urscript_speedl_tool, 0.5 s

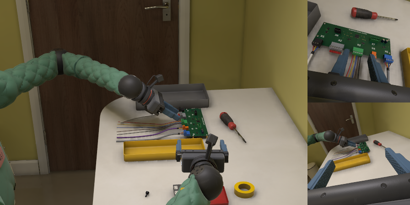R 118 755 1249, 3 7 100, 100 1 -3, 110. L 64 900 1714, 80 59 7, 8 0 -100, 41. Camera 956, -1 44 90, 100 2 0

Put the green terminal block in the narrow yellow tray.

speedl(in_tool([0.000, 0.000, 0.001, 0.00, 0.00, 0.00]), a=5) # right
rq_move(0) # right
speedl(in_tool([-0.018, -0.003, 0.057, -0.05, 0.00, 0.02]), a=5) # left
rq_move(160) # left
